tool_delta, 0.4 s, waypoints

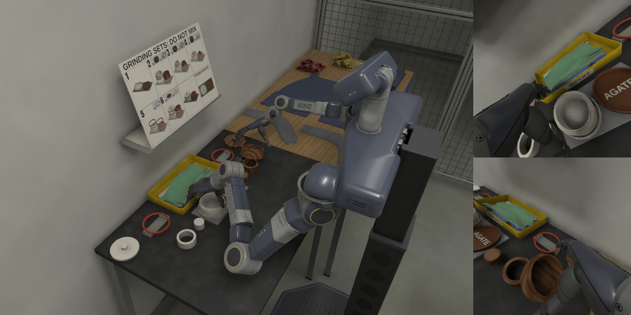R 81 1096 1459, -10 92 -38, -97 0 25, 96, tips 15 -28 114, 21 121 115, 4 122 116, -13 122 112, -29 118 91. L -103 1080 1083, 0 100 0, 87 0 -49, 96, tips 15 17 120, 21 -111 121, 4 -111 123, -12 -112 119, -28 -108 99. Base. Camera 1170, 0 63 78, 100 -1 0

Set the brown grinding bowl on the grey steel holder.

R501500517t501501500i500500500m500500500r500500501 L378500505500500500500t500501499i500500500m500500500r500500500l500499500 B500500500
